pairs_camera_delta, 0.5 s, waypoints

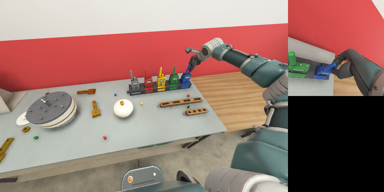R 337 -195 693, 0 64 77, 16 -76 63, 5, tips 15 36 125, 24 55 126, 6 56 125, -10 43 56, -22 42 51. Base. Head -9 50. Camera 1377, 0 -64 -77

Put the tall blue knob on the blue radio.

position x=-6 y=+7 z=+1 grip=-5 thumb thumb_x=+2 thumb_y=+12 thumb_z=-3 index index_x=-2 index_y=-7 index_z=-2 middle middle_x=+0 middle_y=-4 middle_z=-2 ring ring_x=+0 ring_y=+0 ring_z=+0 little little_x=+0 little_y=+0 little_z=+0 | base forward=+0 left=+0 turn_left=+0.0
